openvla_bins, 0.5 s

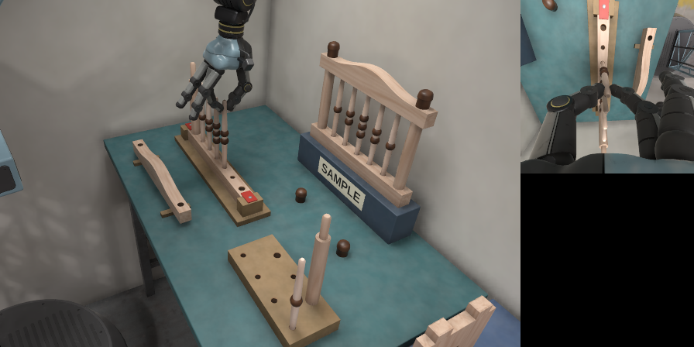R -92 -179 1092, -13 83 55, -87 18 -47, 4, tips 0 -15 174, 30 95 176, 0 12 177, -30 106 171. Base. Camera 758, 4 -81 -59

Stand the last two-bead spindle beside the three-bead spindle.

127 140 137 128 128 128 0 128 128 128 128 128 128 128 128 128 128 128 128 128 128 128
